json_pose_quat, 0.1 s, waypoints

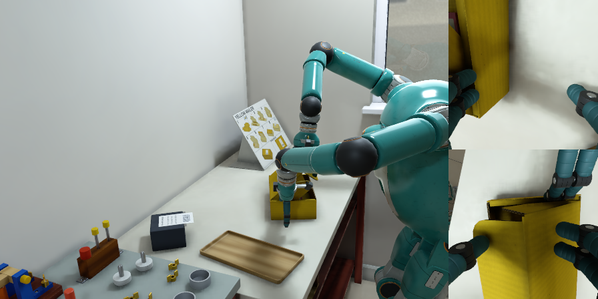R 399 36 164, 13 16 -98, 99 8 15, 66, tips 0 -43 140, 12 40 141, -12 39 141. L 457 138 68, 6 -40 -91, -8 91 -40, 94, tips 0 56 145, 12 -56 147, -12 -55 147. Base. Camera 393 1382 693, 20 -93 -30, -98 -18 -7
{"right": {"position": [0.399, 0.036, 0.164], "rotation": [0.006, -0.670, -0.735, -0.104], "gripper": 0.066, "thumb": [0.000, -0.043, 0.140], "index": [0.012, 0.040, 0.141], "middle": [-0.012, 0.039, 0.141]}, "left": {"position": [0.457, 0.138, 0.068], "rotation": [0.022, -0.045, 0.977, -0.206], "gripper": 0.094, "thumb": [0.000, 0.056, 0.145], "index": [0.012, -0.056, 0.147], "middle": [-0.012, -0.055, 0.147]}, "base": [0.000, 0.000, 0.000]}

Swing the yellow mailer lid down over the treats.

{"right": {"position": [0.417, 0.039, 0.143], "rotation": [0.034, -0.669, -0.739, -0.074], "gripper": 0.063, "thumb": [0.000, -0.041, 0.140]}, "left": {"position": [0.455, 0.141, 0.051], "rotation": [0.015, -0.045, 0.984, -0.169], "gripper": 0.079, "index": [0.012, -0.037, 0.149], "middle": [-0.012, -0.040, 0.148]}, "base": [0.000, 0.000, 0.001]}
